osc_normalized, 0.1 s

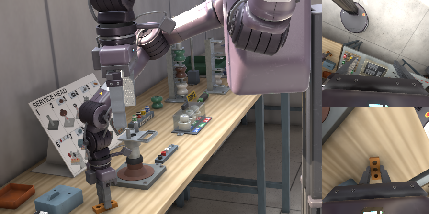R 521 -104 841, 0 0 -100, -60 80 0, 27. L 330 441 1307, 0 0 -100, 0 100 0, 110. Base. Camera 168 1335 1590, 10 -95 -30, -99 -8 -8

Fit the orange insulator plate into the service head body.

[0.000, 0.002, 0.112, 0.000, 0.003, 0.014, 1.00, 0.000, 0.000, 0.000, 0.000, 0.000, 0.000, -1.00, 0.000, 0.000, 0.000]
